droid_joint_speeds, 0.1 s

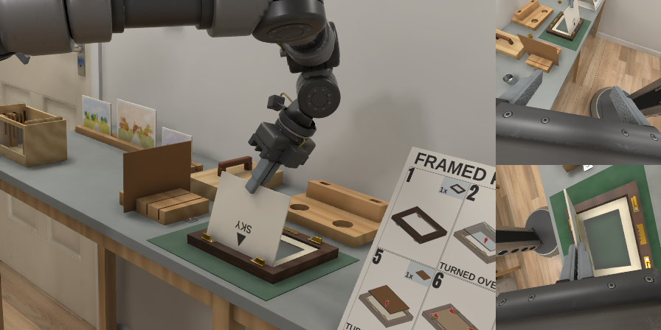R joints 101 56 -126 77 -57 40 -128, 520 -440 135, -6 49 -87, 89 -38 -27, 2. L joints 79 46 -66 106 -60 27 -122, 506 124 303, -7 -81 -58, -98 15 -9, 110. Torso joints 767. Camera -574 -896 525, 88 38 -29, 41 -91 4

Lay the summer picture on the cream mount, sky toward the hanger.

[0.00, 0.02, 0.01, 0.05, 0.01, -0.03, 0.02, 1.00, 0.00, 0.00, 0.00, 0.00, 0.00, 0.00, 0.00, 0.00, 0.000]
